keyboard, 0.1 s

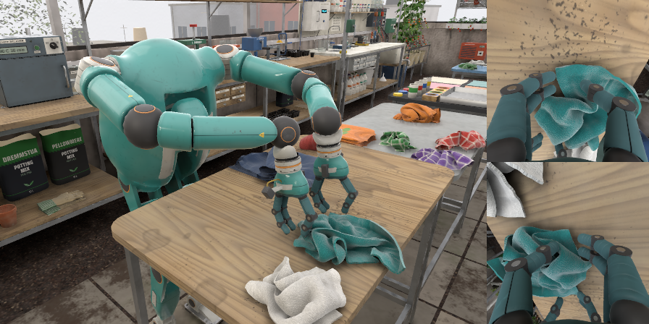R 122 473 699, 15 98 -15, -66 21 72, 28, tips 0 -22 145, 12 23 146, -12 23 146. L 236 476 800, 15 98 -10, 81 -18 -56, 37, tips 0 28 145, 12 -26 146, -12 -26 146. Base. Camera 1317, 0 39 92, 100 1 0

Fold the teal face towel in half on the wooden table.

R> f3 s1 i1 j1 L> f2 i1 j1 z2
